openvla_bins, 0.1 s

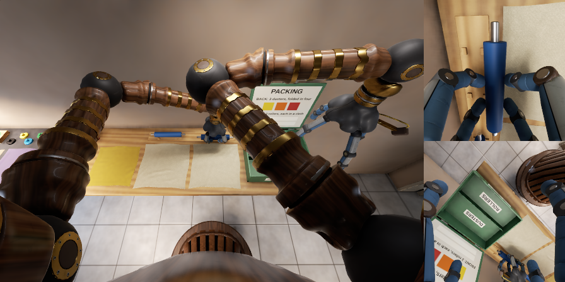R 398 -7 572, 0 56 83, -100 0 0, 195, tips 0 -110 179, 109 0 179, 0 109 179, -109 0 179. L 20 -27 972, 0 43 90, 70 64 -31, 48, tips 0 35 177, 33 -1 176, 1 -32 176, -33 1 177. Base. Head 0 56. Camera 873, 0 -55 -83

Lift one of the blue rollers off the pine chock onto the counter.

128 128 128 128 128 128 255 128 128 128 128 128 128 128 128 128 128 128 128 128 139 119 126 128 128 43 128 128 128 128 129 128 127 128 128 128 127 128 128 128 128 128 128
